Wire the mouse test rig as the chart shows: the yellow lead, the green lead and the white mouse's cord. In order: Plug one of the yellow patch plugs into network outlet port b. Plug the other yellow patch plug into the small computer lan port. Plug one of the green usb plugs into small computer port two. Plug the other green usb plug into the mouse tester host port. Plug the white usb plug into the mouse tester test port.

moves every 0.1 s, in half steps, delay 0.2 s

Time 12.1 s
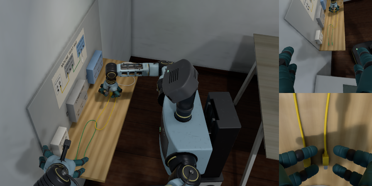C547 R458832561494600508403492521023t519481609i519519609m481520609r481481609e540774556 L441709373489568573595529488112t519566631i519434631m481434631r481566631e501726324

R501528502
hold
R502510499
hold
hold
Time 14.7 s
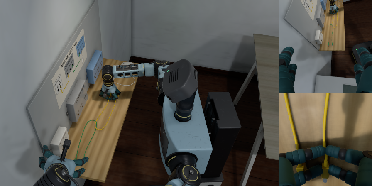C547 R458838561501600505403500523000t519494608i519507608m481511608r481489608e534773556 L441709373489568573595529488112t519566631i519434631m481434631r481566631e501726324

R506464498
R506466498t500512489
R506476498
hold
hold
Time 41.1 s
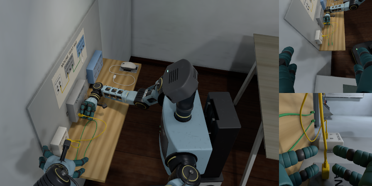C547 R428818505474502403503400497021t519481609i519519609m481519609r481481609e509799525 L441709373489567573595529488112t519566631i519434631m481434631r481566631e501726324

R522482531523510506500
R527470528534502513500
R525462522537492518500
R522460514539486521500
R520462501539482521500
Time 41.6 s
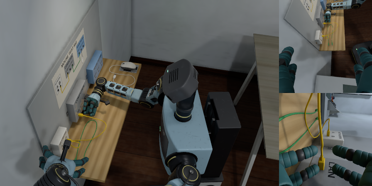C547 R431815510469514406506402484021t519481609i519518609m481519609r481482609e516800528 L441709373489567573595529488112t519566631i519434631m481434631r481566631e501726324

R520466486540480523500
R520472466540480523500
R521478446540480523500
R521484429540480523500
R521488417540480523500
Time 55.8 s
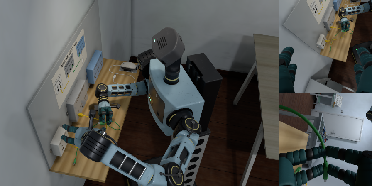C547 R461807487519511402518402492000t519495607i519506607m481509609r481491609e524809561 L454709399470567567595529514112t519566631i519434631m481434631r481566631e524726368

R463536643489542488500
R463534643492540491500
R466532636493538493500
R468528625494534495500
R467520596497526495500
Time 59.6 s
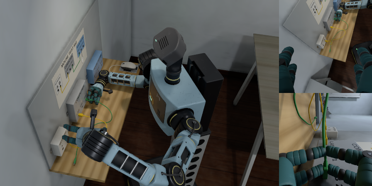C547 R434818534473500404503400499000t519495607i519506607m481509608r481491608e521807568 L455709399469567567595529514112t519566631i519434631m481434631r481566631e524726368

hold
hold
hold
hold
R504498499t500508493i500486487m500483485r500517485
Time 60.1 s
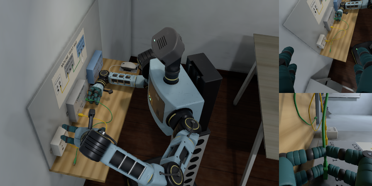C547 R434818534474500403503400499000t519495607i519506607m481509609r481491608e522807567 L454709399470568567595529514112t519566631i519434631m481434631r481566631e524726368

Rt500500498i500495495m500492493r500508493
Rt500491501i500507500m500504499r500496499
Rt500488503i500511502m500508501r500492501
Rt500489503i500512502m500509501r500492501
Rr500493501
Rt500498500i500503500m500503500r500497500
hold
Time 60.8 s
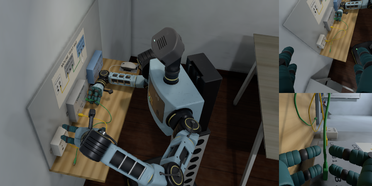C547 R434818534474500403503400499014t519484609i519514609m481515609r481485609e522807568 L454709399470567567595529514112t519566631i519434631m481434631r481566631e524726368

R501500502i500499500r500501500
R502500503t500501500
R505498511503504501500
R512494524509512499500
R517488532519516499500
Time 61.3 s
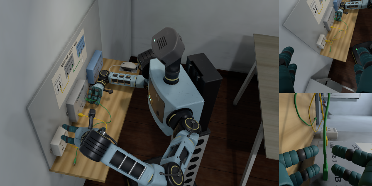C547 R434818534474500403503400499019t519483609i519517609m481518609r481483609e522807568 L454709399470567567595529514112t519566631i519434631m481434631r481566631e524726368

R523478530529514504500
R524470524537508508500
R521462517544500511500
R519462506545496512500
R518462495545494512500
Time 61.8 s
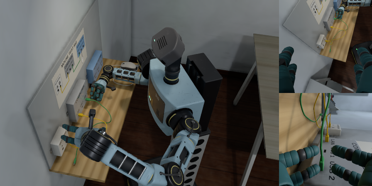C547 R438815539466516407504402482018t519483609i519517609m481518609r481483609e531803571 L454709399470567567595529514112t519566631i519434631m481434631r481566631e524726368

R518470470545494512500
R518478439547492511500e515478526
R517486405547492511500
R515492382545492512500
R515496368545494512500
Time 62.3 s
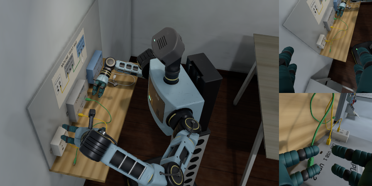C547 R441810536467540414512412455018t519483609i519517609m481518609r481483609e534800576 L454709399470568567595529514112t519566631i519434631m481434631r481566631e524726368

R512498360544494514500
R508500358545494515500e415520503
R501502358546494514500e383532486
R495506360546494514500e358540457
R486508361546494514500e345540428
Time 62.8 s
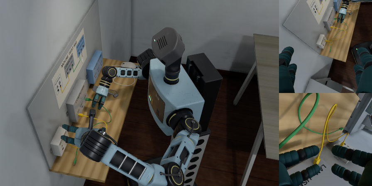C547 R443810511467562429521432430018t519483609i519517609m481518609r481483609e527800579 L454709399470568567595529514112t519566631i519434631m481434631r481566631e524726368

R478512364546494514500e344536399
R473514363548494513500e352524374
R468518364548494513500e363510356
R463518363548494513500e379492348
R461520364549492515500e394476345
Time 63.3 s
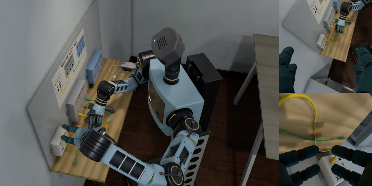C547 R439814481463580453530462412018t519483609i519517609m481518609r481483609e494808559 L454709399470568567595529514112t519566631i519434631m481434631r481566631e524726368

R457520364549492515500e410460343
R459518375545492512500
R463516394537494511500
R474510423527496508500
R485504457516496506500
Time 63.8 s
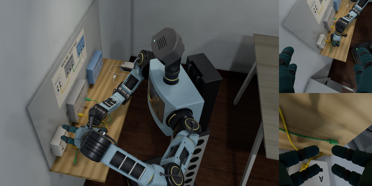C547 R430818455458588478535494407018t519483609i519517609m481518609r481483609e477801530 L454709399469567567595529514112t519566631i519434631m481434631r481566631e524726368

R495502482
hold
hold
hold
hold
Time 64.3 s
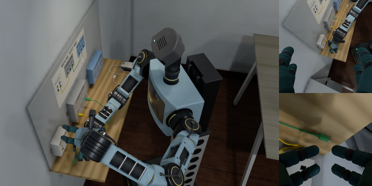C547 R427820447455588486537504407018t519483609i519517609m481518609r481483609e475798523 L454709399469567567595529514112t519566631i519434631m481434631r481566631e524726368

R500506500500508493500t500497500i500503500m500502500r500498500
R497512502500516486500
R494520502501526477500t500498500i500502500r500498500
R492526503502532472500
R493528500502534467500
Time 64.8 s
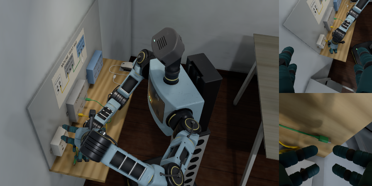C547 R427821447460591489531502405023t519480609i519519609m481519609r481481609e475797521 L454709399470567567595529514112t519566631i519434631m481434631r481566631e524726368

R491530501502536467500
R491528501502536467500
R491530501502536467500
R491530501500536468500
R491532501499534471500
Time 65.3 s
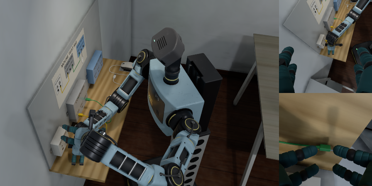C547 R425827447478597498509500400023t519480609i519519609m481520609r481481609e474794514 L454709399469567567595529514112t519566631i519434631m481434631r481566631e524726368

R492536503500526478500
R497538502500516486500
R504536502
R516530499
R531520496
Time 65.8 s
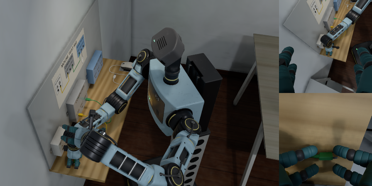C547 R424834447494600501491500400023t519480609i519519609m481520609r481481609e473789508 L454709399470567567595529514112t519566631i519434631m481434631r481566631e525726368

R546510492
R555504491e514520510
R559500491e514520512
R558496492
R555490491
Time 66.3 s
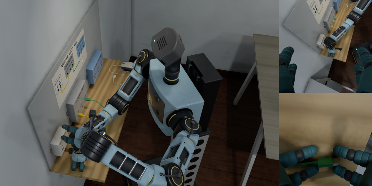C547 R431838446494600501490500401023t519480609i519519609m481520609r481481609e476792508 L454709399470567567595529514112t519566631i519434631m481434631r481566631e524726368

R538472495500496500500e502504503
R522458500501492502500e485492506
R511456505503480505500
R507468507506468508500
R507478507507458510500
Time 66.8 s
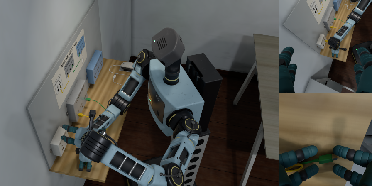C547 R439832444493600501494501400023t519480609i519519609m481520609r481480609e476794511 L454709399470567567595529514112t519566631i519434631m481434631r481566631e524726368

R508484509508454511500
R510486508509452513500
R508488509509452513500
R507488507509452513500
R507488507509452513500
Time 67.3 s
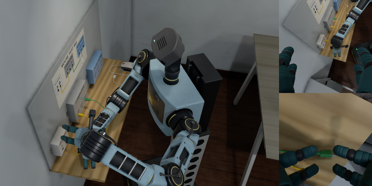C547 R440829445485599503521506402023t519480609i519519609m481520609r481481609e474794513 L454709399470567567595529514112t519566631i519434631m481434631r481566631e524726368

R507488507509452513500
R507488507508452511500
R505488507508452511500
R505488507508452511500
R505488507509452513500
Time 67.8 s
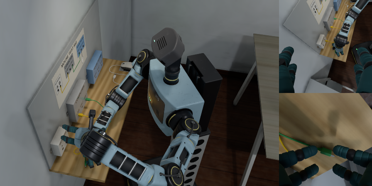C547 R441827446475597502551515415023t519480609i519519609m481520609r481481609e472793517 L454709399470567567595529514112t519566631i519434631m481434631r481566631e524726368

R505486507507454514500
R503486505507454514500
R503486505507452514500
R503486505509452513500
R503486505509452513500
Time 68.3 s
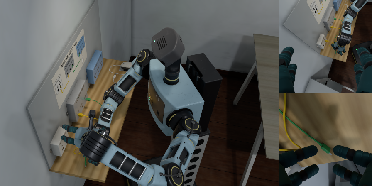C547 R441824447466594498574525437023t519480609i519519609m481520609r481481609e469793521 L454709399470567567595529514112t519566631i519434631m481434631r481566631e524726368

R502486503508452511500
R502486503508452511500
R502486503508452511500
R501486502509454513500
R503488501508458511500
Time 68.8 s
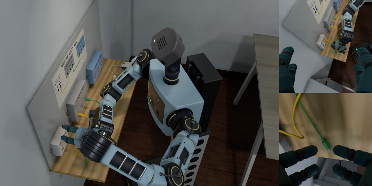C547 R441822447460591491587535466023t519480609i519519609m481520609r481481609e465791526 L454709399470567567595529514112t519566631i519434631m481434631r481566631e524726368

R501490502505466511500
hold
hold
R501496502500496500500
R501498502
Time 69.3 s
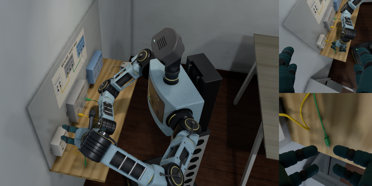C547 R442820447456589484590542489023t519480609i519519609m481520609r481481609e462788530 L454709399470567567595529514112t519566631i519434631m481434631r481566631e524726368

hold
hold
R496506505503496493500t500502499i500498499m500498499r500502499
R493516507506492484500t500505497i500493496m500493496r500507496
R485526510509486474500t500502498i500496498m500497498r500504498
R481534511512482468500t500505497i500492496m500492496r500508496
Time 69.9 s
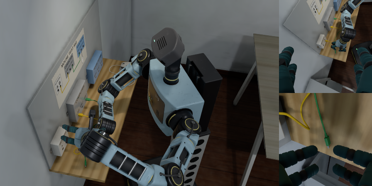C547 R441820447457589484590542491022t519481609i519519609m481519609r481481609e461788530 L454709399470567567595529514112t519566631i519434631m481434631r481566631e524726368

R478538513514480464500t500499502i500502502m500502502r500498502
R478540513514480461500
R479540515514480461500m500504503
R480540514513482462500
R484538511510486469500
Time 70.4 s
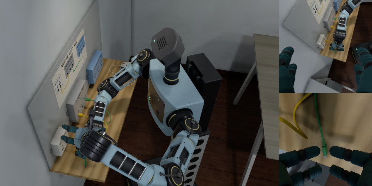C547 R438827449479597489598522504015t519484608i519515608m481515607r481485608e460787530 L454709399470567567595529514112t519566631i519434631m481434631r481566631e524726368

R489536508507490478500
R493536505504494488500
R498532504501496494500
R501522502
hold
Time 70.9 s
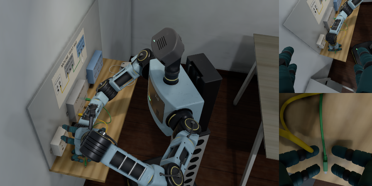C547 R435835450500600495599501514018t519483609i519517609m481517609r481483609e460785526 L454709399470567567595529514112t519566631i519434631m481434631r481566631e524726368

hold
hold
hold
Rt500505500i500495500m500495500r500505500
hold
Rt500505500
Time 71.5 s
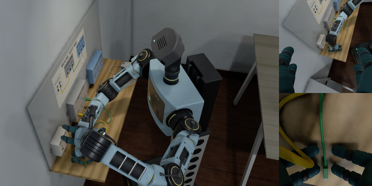C547 R435838450501600495599500515018t519483609i519517609m481517609r481483609e460786525 L454709399470567567595529514112t519566631i519434631m481434631r481566631e524726368

Rt500505500i500495500m500495500r500505500
Rt500505500i500495500m500495500r500505500
Rt500505500i500495500m500495500
Rt500505500i500495500m500501500r500499500
Rt500505500i500495500
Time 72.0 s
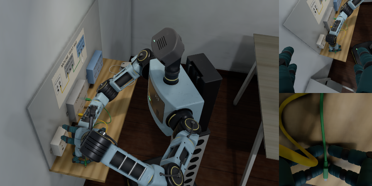C547 R435838450501600495599500515003t519491609i519510609m481511609r481489609e460786526 L454709399470567567595529514112t519566631i519434631m481434631r481566631e524726368

Rt500506499
Rt500503497i500496496m500495497r500504497
Rt500508492i500488489m500487491r500513491
Rt500512488i500482483m500481485r500519485
R501496502t500513487i500481481m500481483r500519483
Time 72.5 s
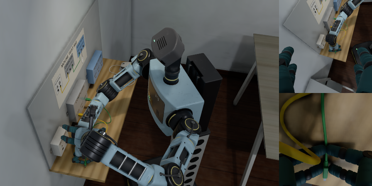C547 R435838450501600495599500515000t519494610i519508610m481511609r481489609e460786525 L454709399470567567595529514112t519566631i519434631m481434631r481566631e524726368

R502486503t500512489i500482483
R504474502
R506466501r500518484
R506464501
R504472502
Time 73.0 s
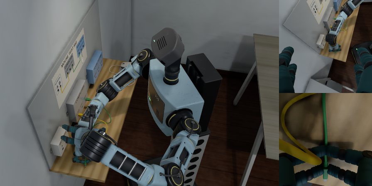C547 R435836450500600495599500515000t519495608i519506608m481509608r481491608e460785526 L454709399470567567595529514112t519566631i519434631m481434631r481566631e524726368

hold
hold
hold
hold
R525486505494506495500
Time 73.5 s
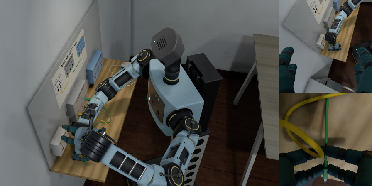C547 R436832450500600495599500515000t519495608i519506608m481509608r481491608e459784526 L454709399470567567595529514112t519566631i519434631m481434631r481566631e524726368

R551472506488514489500
R578458511480522482500
R595450517477526477500
R597448530475530474500
R590450545473530472500
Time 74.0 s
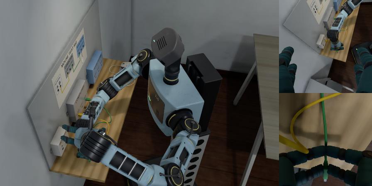C547 R446826451507599486600494506000t519495608i519506608m481509608r481491608e461788531 L454709399470567567595529514112t519566631i519434631m481434631r481566631e524726368

R576456567471532472500
R562462586471532472500e555544610
R549470605471532472500
R537474620472530471500
R529476629473530472500
